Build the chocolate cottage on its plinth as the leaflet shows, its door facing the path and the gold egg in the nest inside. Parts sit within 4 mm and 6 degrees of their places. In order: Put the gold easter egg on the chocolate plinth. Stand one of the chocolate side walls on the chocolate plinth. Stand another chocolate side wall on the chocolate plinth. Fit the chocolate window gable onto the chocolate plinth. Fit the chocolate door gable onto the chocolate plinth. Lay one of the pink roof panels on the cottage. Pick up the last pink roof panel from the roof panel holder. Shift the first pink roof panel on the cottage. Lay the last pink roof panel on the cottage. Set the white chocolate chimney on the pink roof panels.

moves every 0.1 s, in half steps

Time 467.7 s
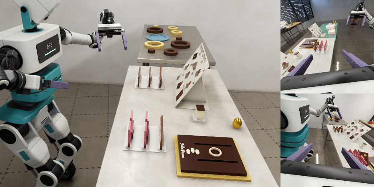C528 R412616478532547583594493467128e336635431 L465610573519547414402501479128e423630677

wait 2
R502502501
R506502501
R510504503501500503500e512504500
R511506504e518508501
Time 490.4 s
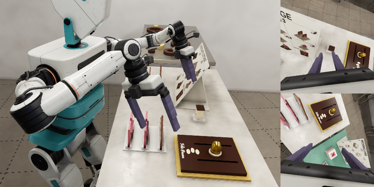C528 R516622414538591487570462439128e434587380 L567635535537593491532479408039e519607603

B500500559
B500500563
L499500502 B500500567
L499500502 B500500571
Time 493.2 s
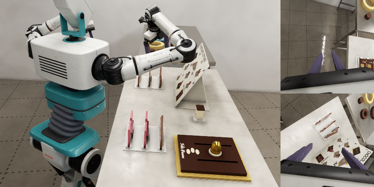C528 R528622592519591536571462559128e549587505 L418635662514593535596479517039e344607625

R501500498 L503500499 B500500508
hold
hold
hold
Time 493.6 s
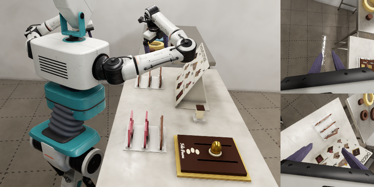C528 R528622593518591536571462560128e549587507 L417635662514593535596479518039e342607624

hold
R487516518501504503460
R473532535501508505460
R462544550504516509460
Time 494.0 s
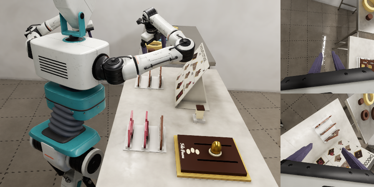C528 R524627598517592536575464556118e548588511 L417635662514593535596479518039e342607624

R456546558505526515500
R455544555507530520460
R459538548509530521460
R464534544507530520472
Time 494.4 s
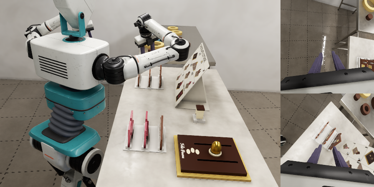C528 R515635608513592536588472539048e545592521 L417635662514593535596479518039e342607624

R466534543507530520500
R467534541507532520500
R468536539505532519500
R470538540505530519500
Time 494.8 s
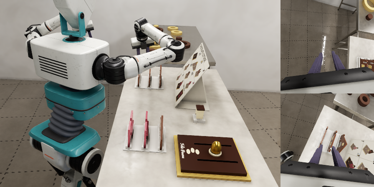C528 R507644618508592538598487512039e541596529 L417635662514593535596479518039e342607624

R472546541505530519500
R475556543503528518500
R480562544503522515500
R490556533502512508500
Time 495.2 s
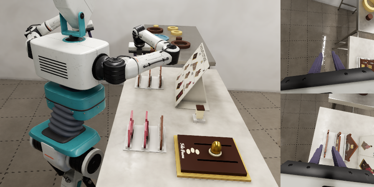C528 R503655627504592538600498494039e537603536 L417635662514593535596479518039e342607624

R497544521
R501524510
hold
hold
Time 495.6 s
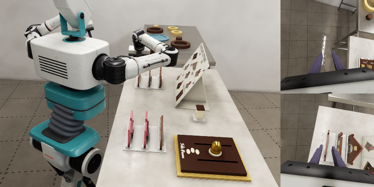C528 R502661630503592539600499493039e536606538 L417635662514593535596479518039e342607624

hold
hold
R499520511
R498538520502502501500
R498548520
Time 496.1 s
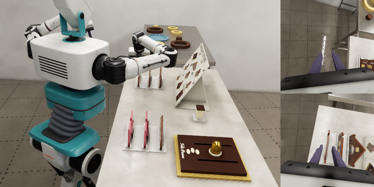C528 R502665632503592539600500492039e535608539 L417635662514593535596479518039e342607624

R501544519500500500484
R500538516
R502528513
R500516507
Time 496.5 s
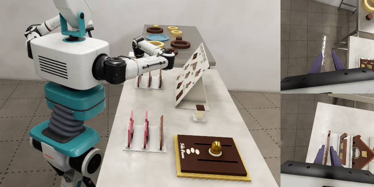C528 R502672635503592539600500492023e533612541 L417635662514593535596479518039e342607624

hold
hold
R501500498502500501476
hold
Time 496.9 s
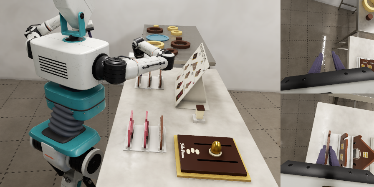C528 R502674635503592539600500493013e533612541 L417635662514593535596479518039e342607624

hold
hold
R500498500
R500482500
R499464502
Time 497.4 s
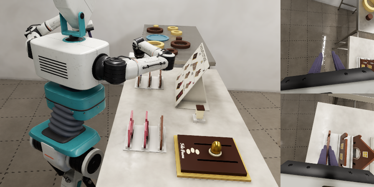C528 R503673635503592539600500492007e533612541 L417635662514593535596479518039e342607624

R499452502
R500450500
R500446500
R500444500e498464503 Le500498500
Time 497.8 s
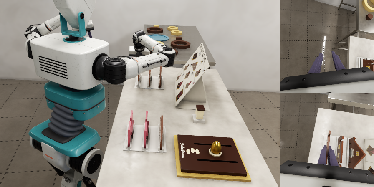C528 R503662635503592539600500492007e533607541 L417635662514593535596479518039e342607624

R500440500
R500438500
R500434500
R500430500
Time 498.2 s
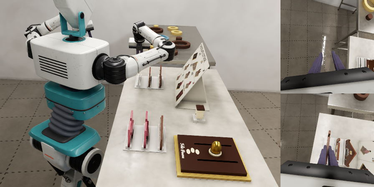C528 R502650635503592539600500493007e532599542 L417635662514593535596479518039e342607624

R500424500
R500422500
R498420499
R501422498
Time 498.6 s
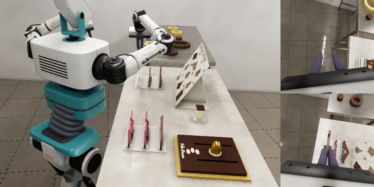C528 R502631635503592539600500493007e530591543 L417635662514593535596479518039e342607624

R500436500
R500456500
R500476500
hold
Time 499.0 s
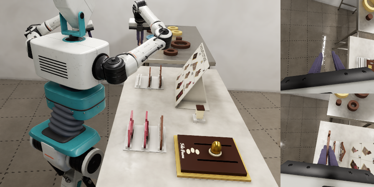C528 R502621635503592539600500492007e527585544 L417635662514593535596479518039e342607624

hold
hold
B500500497
B500500489
B500500477
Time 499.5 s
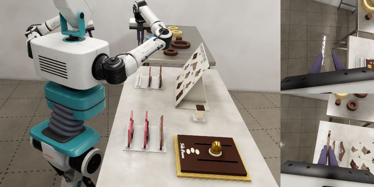C528 R504621634503592539600500491007e528585542 L419635662515593535596479516039e344607625

R503500499 L503500499 B500500465
B500500454
L503500499 B500500444
R501498498 B500500436
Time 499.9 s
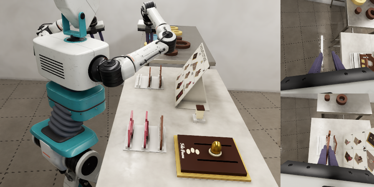C528 R517621624508592539598500480007e531586527 L436635661518593533598479506039e360607634

B500500430
R501498498 B500500426
B500500424
B500500424
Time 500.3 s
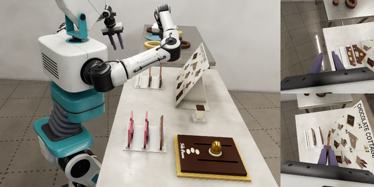C528 R542621596517592536590500457007e532586501 L472635652526593528596479482039e389607644

L501500498 B500500426
B500500430
R498500499498500499500 B500500436
L499498502 B500500443
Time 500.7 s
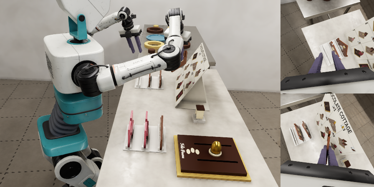C528 R558621567524592531579500439007e528586477 L501635637531593521590479462039e418607647

B500500452
B500500463
R499498502 L497500501 B500500474
B500500486
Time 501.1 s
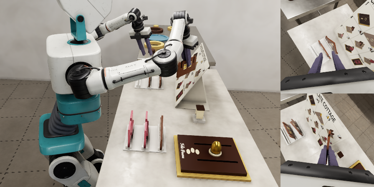C528 R563621550528592528571500430007e523585464 L516635626533593518585479451039e435607646

R500500504 L496500502
hold
hold
hold
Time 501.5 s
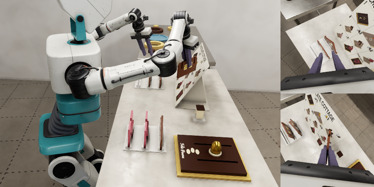C528 R563621550528592527571500429007e522585464 L516635626534593517584479451039e435607646

hold
R501508478
R502520453500502500500
R500528428499508502500
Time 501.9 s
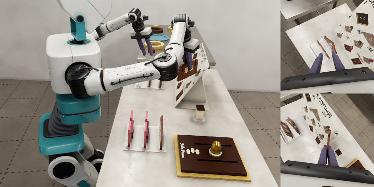C528 R564624543529592527570499428007e523587459 L516635626534593517584479451039e435607646

R492530413498512503500
R483530405498514503500
R479528403498518503500
R480528401498522503500
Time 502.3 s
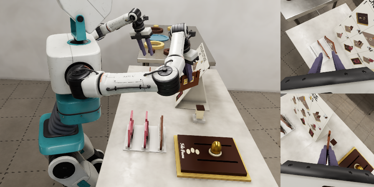C528 R561630525530592523562500421007e522592440 L516635626534593517584479451039e435607646

R480526401498524503500
R486528400498526503500
R493528399498528503500
R502530400499530502500
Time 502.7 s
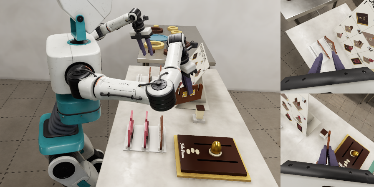C528 R558637500533593516543500410007e517596422 L516635626534593517584479451039e435607646

R511530400499532502500
R525532404499534502500
R538534409498534499500
R552538417498534499500
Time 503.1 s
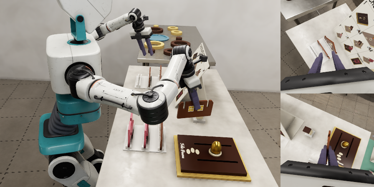C528 R565644480536593507519500402007e510600410 L516635626534593517584479451039e435607646

R561538426499532497500e484506479
R566544434499530497500e491508488
R568546445500528496500
R559558458499522497500
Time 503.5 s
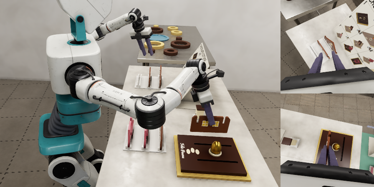C528 R577653467537593499499500400007e508603408 L516635626534593517584479451039e435607646

R545562473499514497500
R526554487499506497500
R508538498
R499520502501500498500
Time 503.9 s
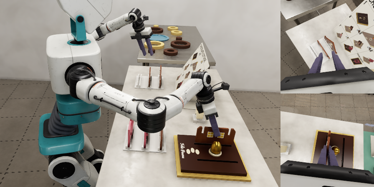C528 R584665463538592496492499400007e509607409 L516635626534593517584479451039e435607646

R499506502
hold
R499500502
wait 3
R499502502
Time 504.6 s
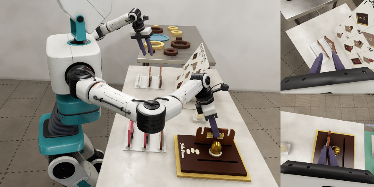C528 R584666463539592497492500400007e508607409 L516635626534593517584479451039e435607646

R500506504
R500508504
R501506503
R499502502
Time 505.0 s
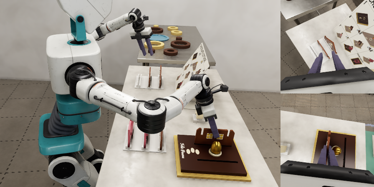C528 R584667464539592497492500400007e509608409 L516635626534593517584479451039e435607646

hold
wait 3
R501506498500498500500
R501512498
R501516498
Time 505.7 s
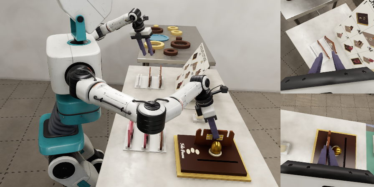C528 R584669464539592497493500400007e509608409 L516635626534593517584479451039e435607646

R500514500
hold
R500502500
hold
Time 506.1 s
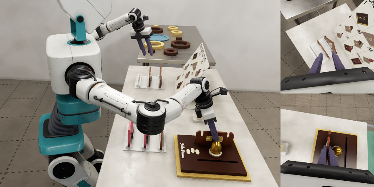C528 R584671464539592497493500400007e508609409 L516635626534593517584479451039e435607646

hold
R500502500500500500515 L504516500501494503500
R497498501 L509532501500488507500
R488478500 L511538501499482511500e523498492
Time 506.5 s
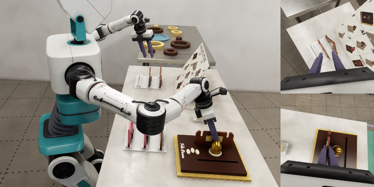C528 R583670464539592497493500400007e508609409 L517639626529594519588482456039e437608645

R480452502 L511534501500474512500e532488488
R464426507499498502500 L506528501502472513500e538484485
R461412512499494502518 L503528502504472514500e536484486
R458412529499486502500e498484499 L505532503504470514500e534482485
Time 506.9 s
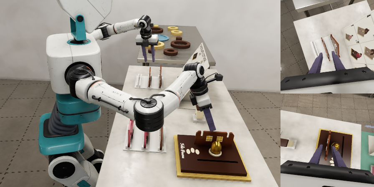C528 R576654466539592498496500400040e507604407 L519646626515596525597492475039e444605642

R455416550501476503500e506470510 L505538503504470514500e534486485
R452424567501470503500 L504544509503476511500e524486486
R454430577500466500500e508474509 L504550514503482506500e514494492
R454438584500466500500 L502546513502490504500e504504498
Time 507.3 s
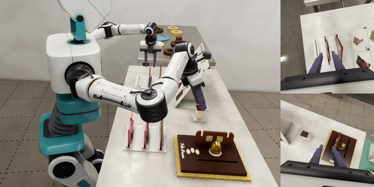C528 R566638481539592508519500402040e509598409 L519656628503596529600500492039e450602639

R457440584500468500500 L501536510502496501500
R460438583501474498500 L501518505
R460444574501480498500
R468456556500488500500
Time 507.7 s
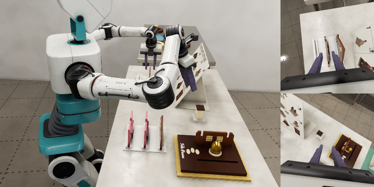C528 R557625498538591515537500407040e514592419 L520660629502596530600500493039e450604639

R479468536
R490484517500498500500
L500500500
R500500500
hold
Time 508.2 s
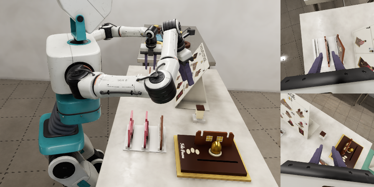C528 R555622501538591515538499407040e516589423 L520660629502596530600500493039e450604640

L501504503
L500522507
L499542513
L500550516
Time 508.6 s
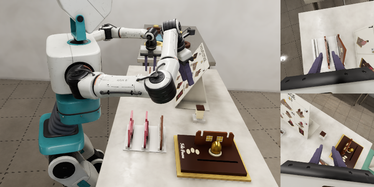C528 R555622501538591515538500407040e516589423 L520664631502596529600500493039e449606640

L500548516500500500485
L501542514
L500532512
L501518505
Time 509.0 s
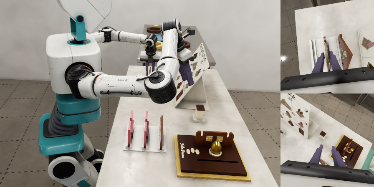C528 R555622501538591515538500407040e516589423 L520673634502596529600500493024e448609640

hold
L501500498
L501500498498500499475
L500500500
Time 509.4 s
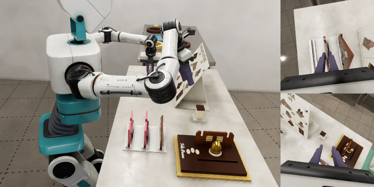C528 R555622501538591515538500407040e516589423 L520674634502596529600500493014e448610640

hold
hold
L500496500
L500478500
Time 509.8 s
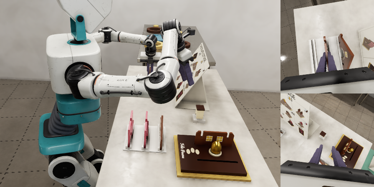C528 R555622501538591515538500407040e516589423 L520674634502596529600500493008e448610641

L500456500
L501452498
L500458500
L500476500
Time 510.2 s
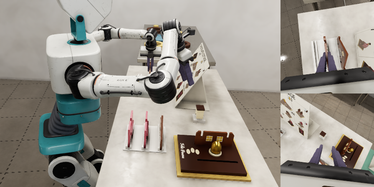C528 R555622501538591515538500407040e516589423 L520665634503596529600499493008e448606641

L500492500
hold
hold
L484482491
L467462481
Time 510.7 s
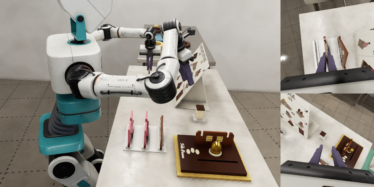C528 R555622501538591515538500407040e516589423 L518662633503596529600499493008e447606641

R498500499 L452444475
L443434470e467456513
L440432468501500503500e466436511
L442436469e469434505
